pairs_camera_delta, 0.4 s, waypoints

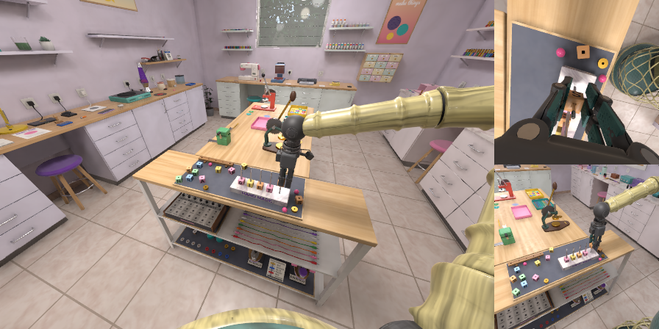R 160 66 686, 1 81 58, -36 55 -76, 27. Base. Head -12 36. Camera 578, 0 -81 -59

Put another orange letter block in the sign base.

position x=+1 y=+42 z=+29 rotation rx=+0.1 ry=+0.0 rz=+0.1 grip=-26 | base forward=+0 left=+0 turn_left=+0.0
